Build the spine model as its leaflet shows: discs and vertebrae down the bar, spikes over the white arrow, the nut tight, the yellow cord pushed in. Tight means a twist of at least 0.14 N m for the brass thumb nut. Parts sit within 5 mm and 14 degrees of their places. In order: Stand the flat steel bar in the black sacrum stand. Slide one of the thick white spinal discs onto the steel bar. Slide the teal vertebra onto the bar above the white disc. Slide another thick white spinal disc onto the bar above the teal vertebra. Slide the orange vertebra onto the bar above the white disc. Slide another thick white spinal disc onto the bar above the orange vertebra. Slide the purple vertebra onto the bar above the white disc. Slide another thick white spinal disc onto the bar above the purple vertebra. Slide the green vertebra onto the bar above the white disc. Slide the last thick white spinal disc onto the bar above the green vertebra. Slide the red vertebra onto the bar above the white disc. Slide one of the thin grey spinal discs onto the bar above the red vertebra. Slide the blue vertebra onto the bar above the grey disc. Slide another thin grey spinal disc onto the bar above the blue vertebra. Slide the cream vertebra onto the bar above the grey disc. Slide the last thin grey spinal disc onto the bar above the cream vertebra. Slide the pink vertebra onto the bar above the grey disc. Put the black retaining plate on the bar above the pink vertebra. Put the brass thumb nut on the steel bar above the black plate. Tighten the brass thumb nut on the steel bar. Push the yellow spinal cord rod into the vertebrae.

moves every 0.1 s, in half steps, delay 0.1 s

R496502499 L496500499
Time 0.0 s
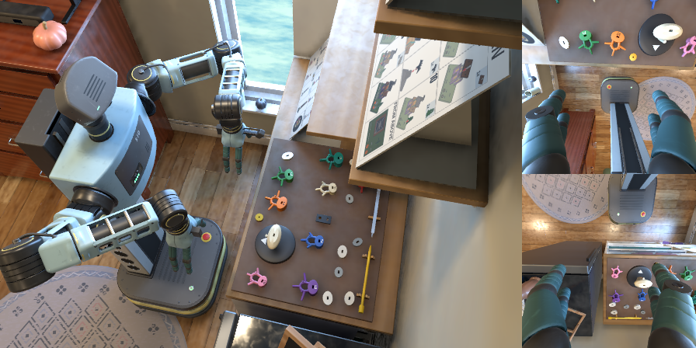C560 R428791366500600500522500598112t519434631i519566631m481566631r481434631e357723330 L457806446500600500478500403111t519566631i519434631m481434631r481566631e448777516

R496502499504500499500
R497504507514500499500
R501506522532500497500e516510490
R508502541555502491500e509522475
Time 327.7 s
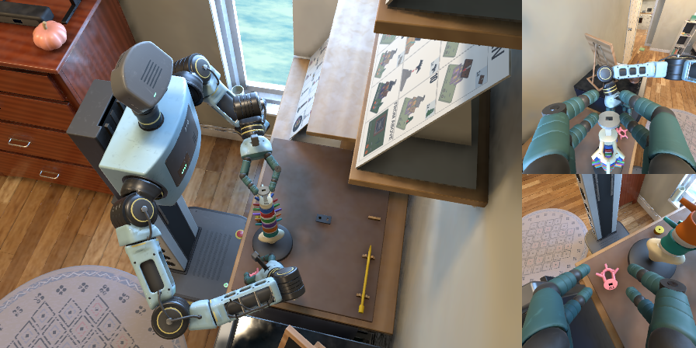C560 R469842363458581541570500572049t519467631i519532631m481532631r481467631e418795320 L478772396515540410401500483026t519521631i519479631m481478631r481523631e466819478

Lr500480493
Lm500519493
hold
L499500504r500479493
hold
L499502504
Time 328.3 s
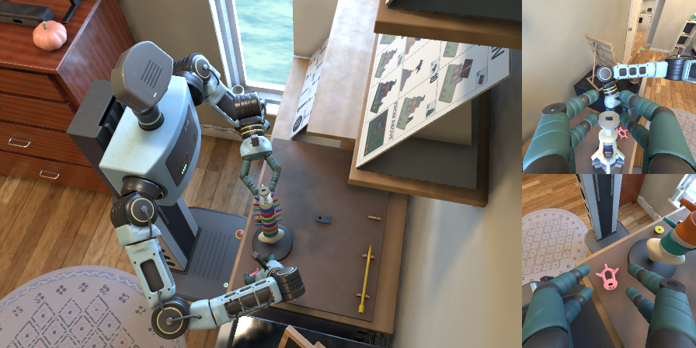C560 R469842363458581541570500571049t519467631i519532631m481532631r481467631e418795320 L478772396515540410401500483026t519521631i519479631m481478631r481523631e466819478

L499504504
L499506502m500520493r500478493
L499504502r500478492
L499504502
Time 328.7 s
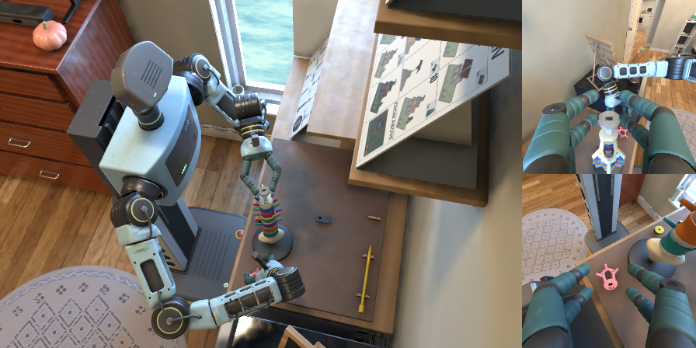C560 R469842363458581541570500571049t519467631i519532631m481532631r481467631e418795320 L478773396515540410401500483026t519521631i519479631m481478631r481523631e465820479

L499504502m500520492
L499504502r500477492
L499504504m500521492
L499504504
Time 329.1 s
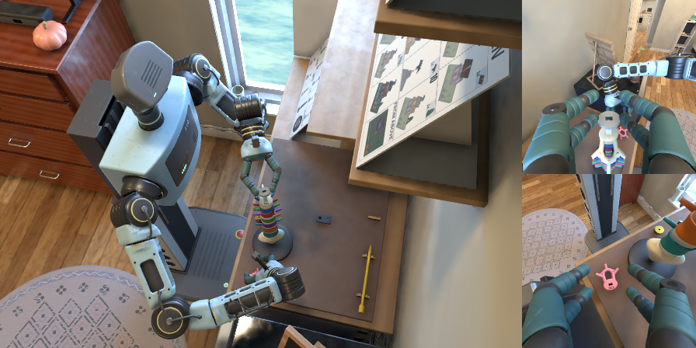C560 R469842363458581541570500571049t519467631i519532631m481532631r481467631e418795320 L479774396515540410401500483026t519521631i519479631m481477631r481523631e465820480

L499504502r500477491
L499506502
L497508503m500522492
L497510503r500476491
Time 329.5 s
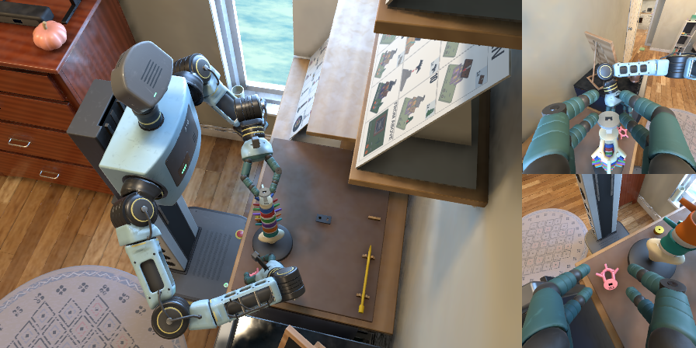C560 R469842363458581541570500571049t519467631i519532631m481532631r481467631e418795320 L479775396515540410401500483026t519521631i519479631m481477631r481522631e464821480

L499512502
L499512502
L499512502m500523492
L497512503
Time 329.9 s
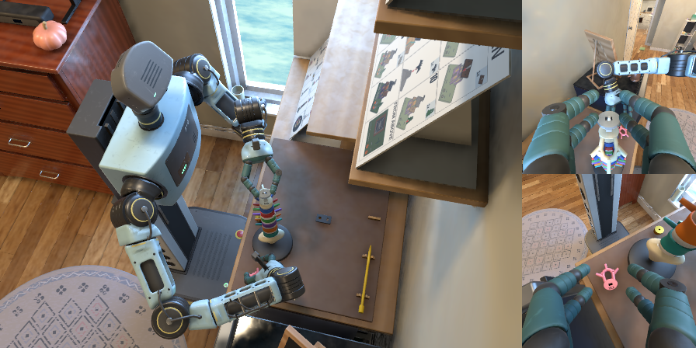C560 R469842363458581541570500571049t519467631i519532631m481532631r481467631e418795320 L479777396515540410401500483026t519521631i519479631m481477631r481522631e463822482

L497512503m500523491r500475490
L499510504
L499508504m500524491
hold
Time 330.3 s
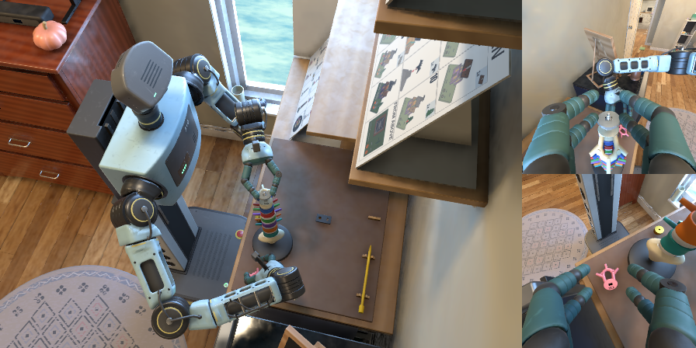C560 R469842363458581541570500571049t519467631i519532631m481532631r481467631e418795320 L479780396515540410401500483026t519521631i519479631m481477631r481522631e461824484

L499502502
Lr500475490
Lm500525491
hold
Lm500525490r500474489
hold
L497502503m500526490
L497514505
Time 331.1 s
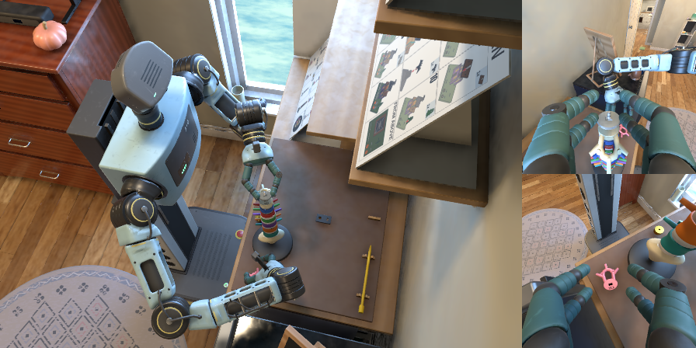C560 R469842363458581541570500572049t519467631i519532631m481532631r481467631e418795320 L479780396515540410401500483026t519521631i519479631m481477631r481522631e461824484

L498528507
L500530506
L499524504
L499514502m500527489r500473489
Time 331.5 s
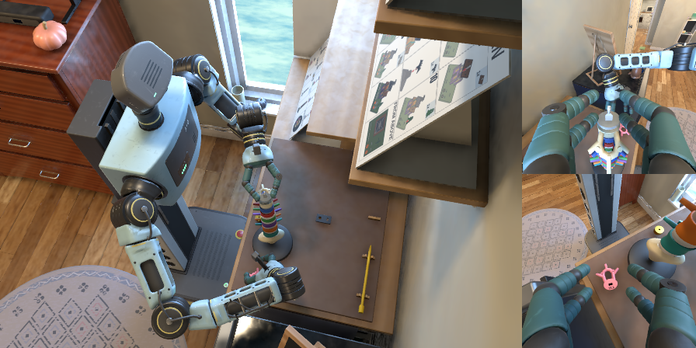C560 R469842363458581541570500571049t519467631i519532631m481532631r481467631e418795320 L479785397515540410401500483026t519521631i519479631m481477631r481522631e458826488

L499506502
hold
hold
R495512505500492500500t500501500i500499500m500499500r500501500 Lm500528489
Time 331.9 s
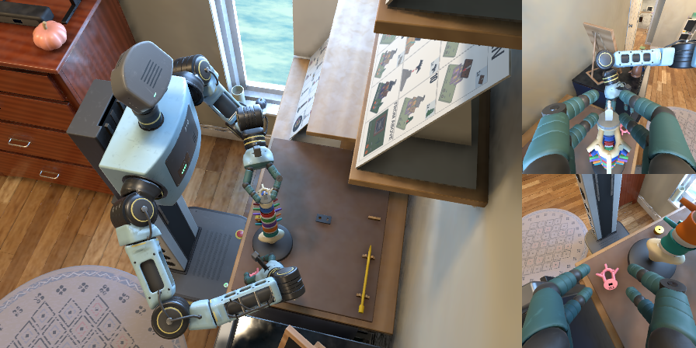C560 R469842363458581541570500571049t519467631i519532631m481532631r481467631e418795320 L479786396515540410401500483026t519521631i519479631m481477631r481522631e457826488

R494528508500484500500t500504499i500494499m500494499r500507499
R491550513500472500500t499500500i500499500m500499500r500501500 Lr500473488
R489562515498466501500t500501500 Lm500528488r500472488
R489556515498468499500
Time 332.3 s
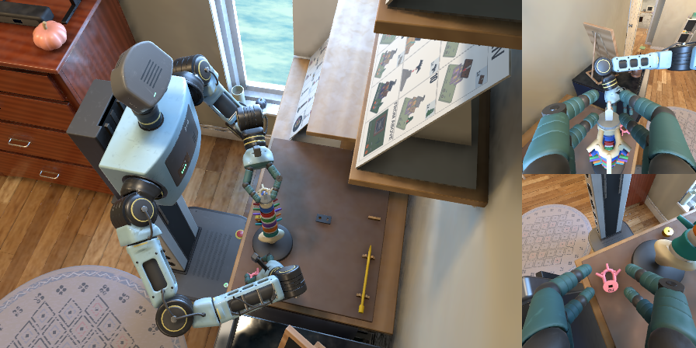C560 R468850364452580535559500581045t518469631i519530631m481530631r481470631e421798323 L479786397515540410401500483026t519521631i519479631m481478631r481522631e457826488

R491542513498476499500
R494522508499486498500 Lm500529488
hold
hold
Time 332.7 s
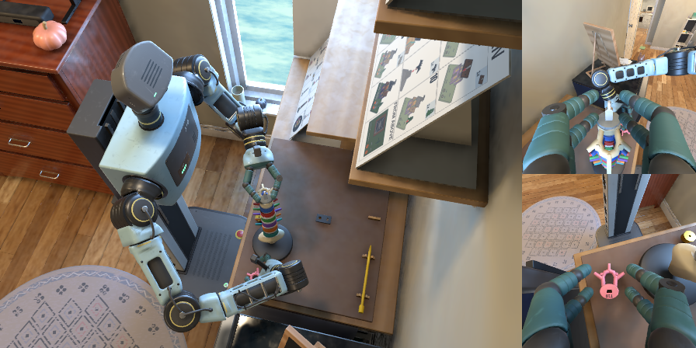C560 R467855365449581529550500587046t519469631i519531631m481531631r481469631e423800325 L479786397515540410401500483026t519521631i519479631m481478631r481522631e457826488

hold
R501518502 Lm500529487
R501538502500502500500 Lr500471487
R501550502 Lm500530487
R501548502
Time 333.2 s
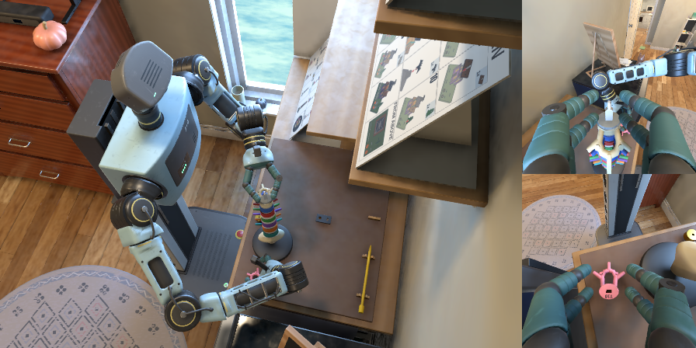C560 R467859365449581530550500587046t519469631i519531631m481531631r481469631e423802327 L479786397515540410401500483026t519521631i519479631m481478631r481522631e457826488

R499538502
R499528502
R499514502
Lm500531486r500470487
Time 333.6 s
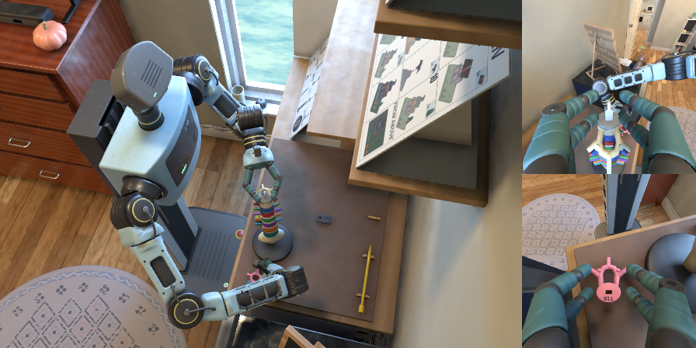C560 R467866365449581530550500587046t519469631i519531631m481531631r481469631e424804328 L479786397515540410401500483026t519521631i519479631m481478631r481522631e457826488

hold
hold
Rt500511500i500489500m500489500r500512500 Lt500512501i500488500m500520491r500481491
Rt500503499i500495499m500495499r500505499 Lm500518491r500483491
Rt500503500i500496500m500496500r500504500 Lt500510500m500516492r500485492
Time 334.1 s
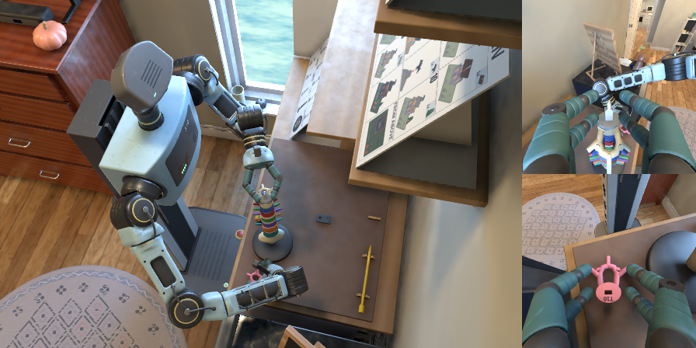C560 R467867365449581530550500586037t519474631i519527631m481527631r481473631e424804328 L479786397515540410401500483035t519527631i519475631m481478631r481523631e457826488

Rt500504500i500495500m500495500r500505500 Lm500514493r500486494
Rt500504500i500496500m500496500r500504500 Lm500512495r500488495
Rt500504500i500496500m500496500r500505500 Lm500511496r500490496
Rt499500500i500499500m500498499r500503499 Lm500509497r500491497
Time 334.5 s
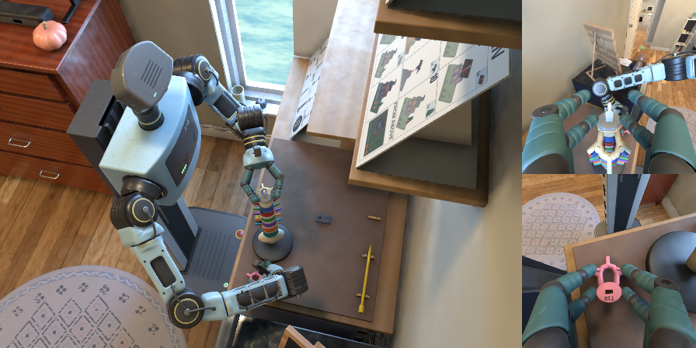C560 R467867365449581530550500586028t519478631i519522631m481524631r481476631e424804328 L479786397515540410401500483049t519533631i519467631m481477629r481523629e457826488

Rt500503499i500495499m500493498r500508498 Lm500507497r500493498
Rt500506498i500490497m500488496r500513496 Lm500505498r500495499
Rt500507498i500489496m500486496r500514496 Lm500504499r500496499
Lm500502500r500498500
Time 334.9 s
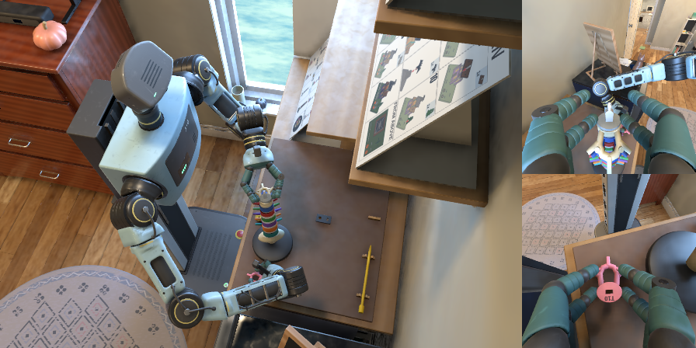C560 R467867365449581530550500586018t519482629i519516629m481524631r481477631e424804328 L479786397515540410401500483049t519533631i519467631m481477629r481524629e457826488

Lm500500501r500499500
Ri500499500 Lm500499501r500501501
Lm500498501r500503501
Lm500496501r500504501
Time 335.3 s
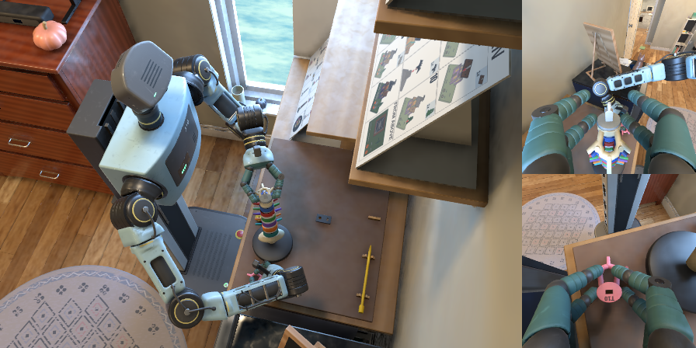C560 R467867365449581530550500586009t518485629i519511627m481523631r481477631e424804328 L479786397515540410401500483049t519533631i519467631m481475630r481525630e457826488

Lm500494501r500506501
R499486502 L498496509500504500500m500494501r500506501
R499464502 L497490521500514500500m500495501
R499428502500504500500 L496480538500530500500m500497500r500503500
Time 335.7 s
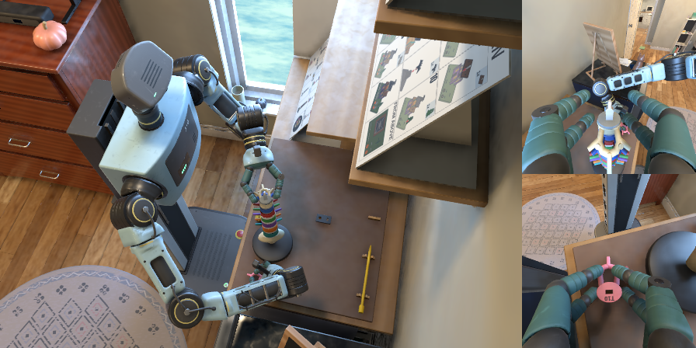C560 R467865365449581530550500587010t518485629i519511628m481523631r481477631e424803328 L479786397514540409401500485049t519533631i519467631m481470631r481530631e458826489

R499392504500508500500e498454468 L494470557500546500500r500502500
R499366504501516504500e497432457 L491466575501552502500
R500352506503528505500e493428458 L491474591505550505500
R500348506506536507500e485436465 L491496608511538512500
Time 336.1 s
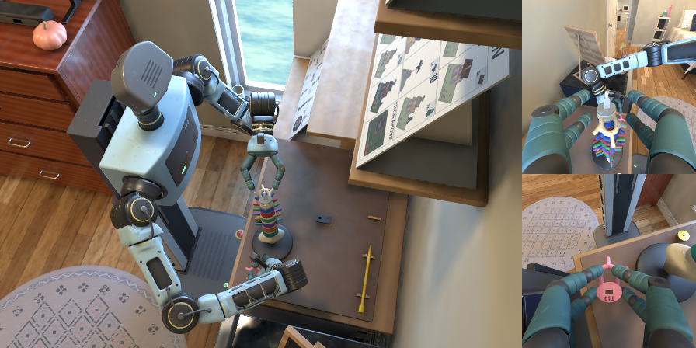C560 R468846366451581533556500583010t518485629i519511628m481523631r481477631e422793321 L477781407490541409401499511050t519533631i519467631m481468631r481533631e463823493

R501346504506540507500 L492524620517520516500e497494585
R501344502506544507500 L495556615522504519500e471502605
R504344501506546507500 L507586597526494520500e457500619
R507344502506548507500 L518602568532484521500e453496599
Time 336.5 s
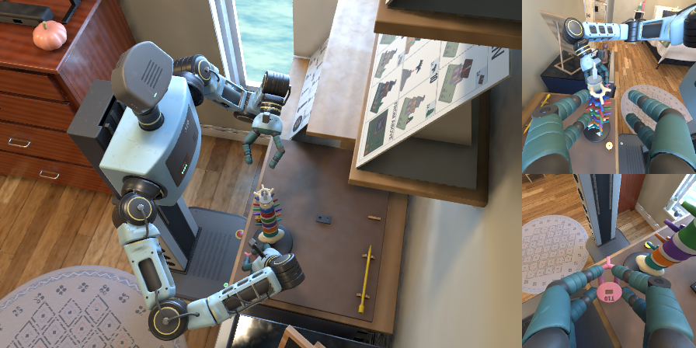C560 R468819366459579546575500566010t518485629i519511628m481523631r481477631e418784316 L476787427477547415403488520050t519533631i519467631m481468631r481533631e459823509

R511346501507548504500 L525606539540472519500
R517348510505548503500 L529606515544462518500
R524352523502546501500 L533610502548456517500
R534364543498542501500 L540618494548454517500
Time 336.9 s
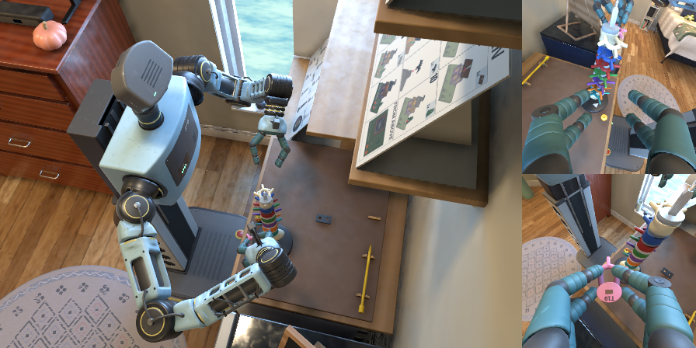C560 R471792367474577558591500542010t518485629i519511628m481523631r481477631e418776314 L481806434484563424403474499050t519533631i519467631m481468631r481533631e454822520

R543386563494534500500 L543626491547454515500
R545412569491526498500 L546626486545454515500
R539440562493518498500e557468527 L547618484545454513500
R526464543495512497500 L550606479547454513500e526508442
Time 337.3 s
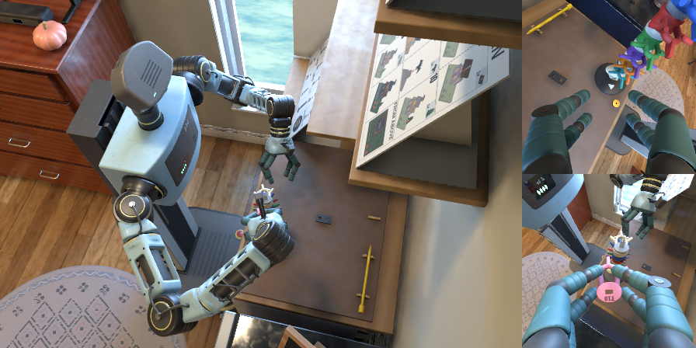C560 R479773377486580558597501523010t518485629i519511628m481523631r481477631e430770319 L489829432494581442412469465050t519533631i519467631m481468631r481533631e455822517

L551594474547454513500e535508429
L556584469545450513500
R498498501502502499500 L565574464540448510500
L572562460537444509500
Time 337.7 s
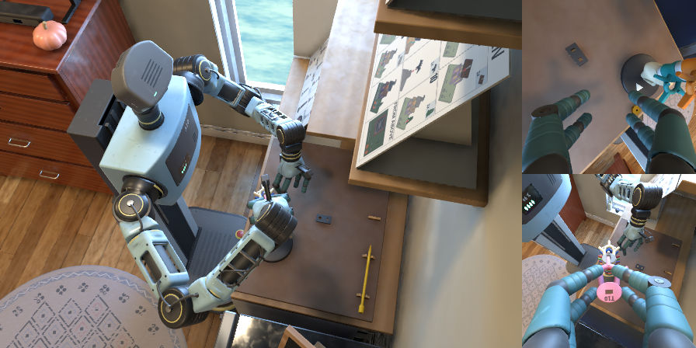C560 R482770381489581557598500519010t518485629i519511628m481523631r481477631e432768320 L499846428499594466429476434050t519533631i519467631m481468631r481533631e462823504

L578548457535444507500
L577530455533444506500
R499498502 L575516454530448505500
L562506459526456504500
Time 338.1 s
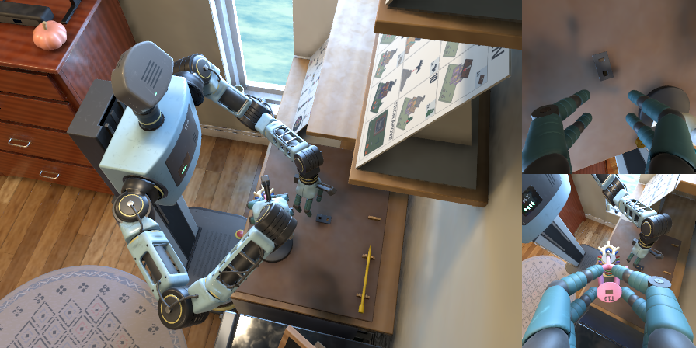C560 R482770381489581558598500519010t518485629i519511628m481523631r481477631e432769320 L514855421500599488457489410050t519533631i519467631m481468631r481533631e470818485

L546500469521466501500
L528496482512478499500
L512496491506488498500
L503496497501496498500
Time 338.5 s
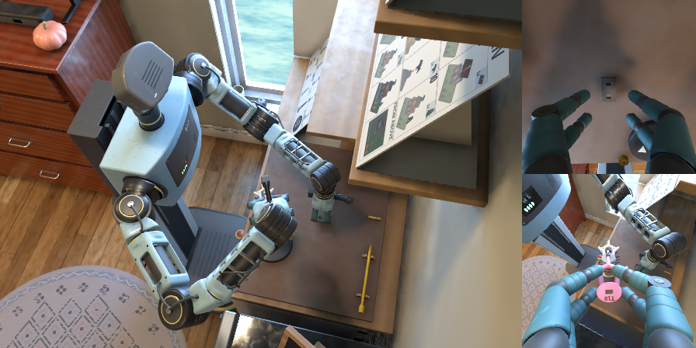C560 R482770381489581558598500519010t518485629i519511628m481523631r481477631e432768320 L522856416499600500475500403050t519533631i519467631m481468631r481533631e474811475

hold
hold
hold
R495500514
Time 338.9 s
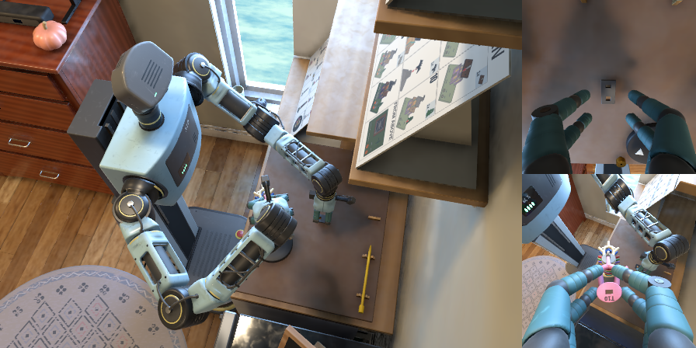C560 R482770381489581558598500519010t518485629i519511628m481523631r481477631e432768320 L522856416500600500476500403050t519533631i519467631m481468631r481533631e474811475

R493502529500502500500
R488504551500504500500
R484506566500504500500e512494507
R484506572500504500500e518496512
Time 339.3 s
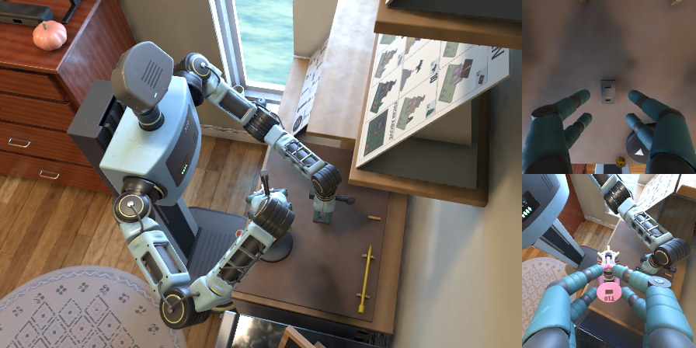C560 R480771388490581558599500517010t518485629i519511628m481523631r481477631e433769321 L522856416500600500476500403050t519533631i519467631m481468631r481533631e474811475

R483504571500504500500
R486502557500504500500
R488502542500504500500
hold
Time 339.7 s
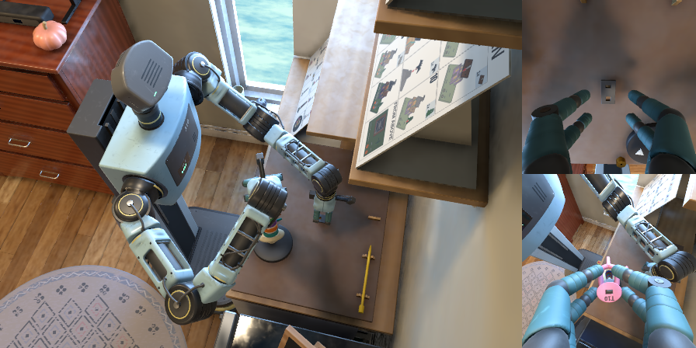C560 R478772399491581558599501515010t518485629i519511628m481523631r481477631e436768323 L522856416500600500476500403050t519533631i519467631m481468631r481533631e474811475

R497500511
hold
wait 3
R499500502
R499502502
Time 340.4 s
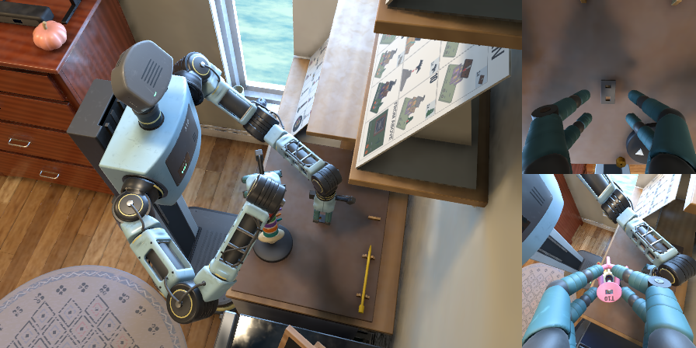C560 R478772400491581558599501514010t518485629i519511628m481523631r481477631e436768323 L522856416500600500476500403050t519533631i519467631m481468631r481533631e474811475

R499504502
R498508501
R496510501
R497510503
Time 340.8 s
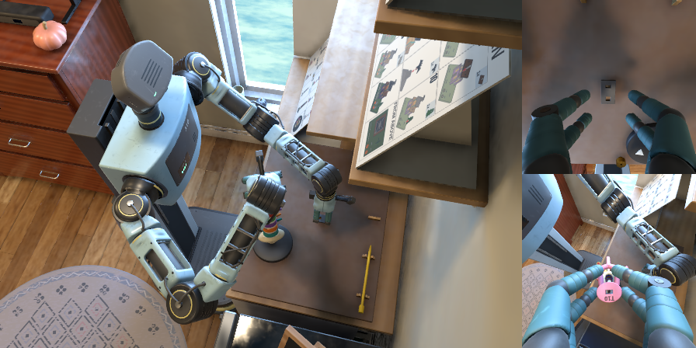C560 R478774400491581558599501514010t518485629i519511628m481523631r481477631e436769323 L522856416500600500476500403050t519533631i519467631m481468631r481533631e474811475

R497510503
R499510502
R499512502
R499512502
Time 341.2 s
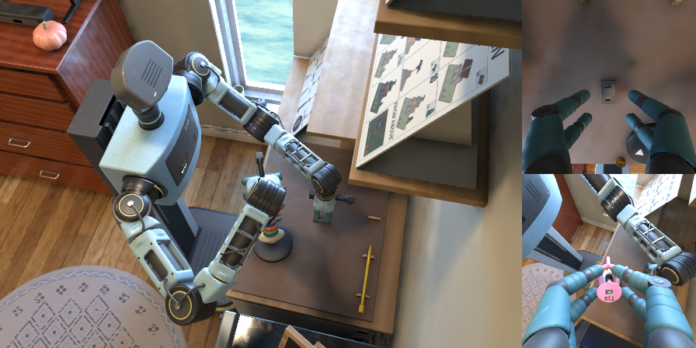C560 R478776400491581558599501514010t518485629i519511628m481523631r481477631e435770322 L522856416500600500476500403050t519533631i519467631m481468631r481533631e474811475

R499512502
R499510502
R499510502
R499510502
